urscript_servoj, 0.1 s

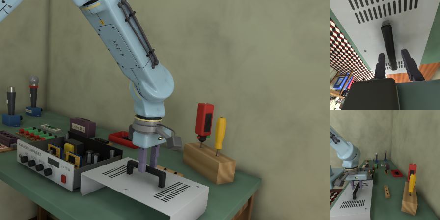R joints 65 39 37 109 -47 51 -112, 436 -297 104, -1 0 -100, 100 0 -1, 34. Torso joints 479. Base. Camera -45 -663 352, 82 55 -18, 57 -82 10
servoj([1.1347, 0.6729, 0.6532, 1.9102, -0.8163, 0.8944, -1.9600])
rq_move(135)
set_torso([0.479])
set_base([0.000, 0.000, 0.0000])

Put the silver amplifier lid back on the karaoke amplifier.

servoj([1.1166, 0.7011, 0.6292, 1.9169, -0.8315, 0.8526, -1.9254])
